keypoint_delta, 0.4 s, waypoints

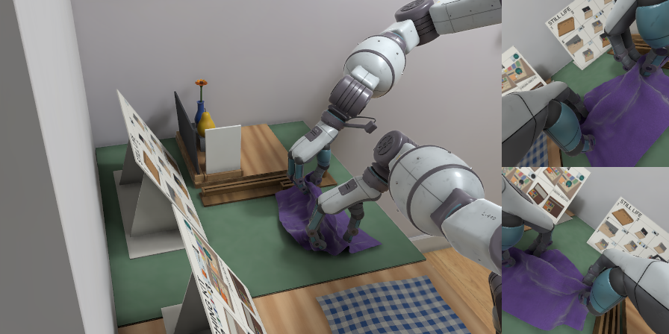R 151 740 1145, 0 100 1, -92 0 -39, 0, tips 24 49 150, 30 67 152, 7 58 153. L 202 772 977, 0 100 0, 99 0 15, 43, tips 22 -27 153, 30 -90 155, 6 -91 154. Base. Camera 807, 0 51 86, 100 -1 0

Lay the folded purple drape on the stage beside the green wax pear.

R500500500t501520492i499486494m500492495 L500513500503501500495501499t499502501i500499500m500501500 B500500500
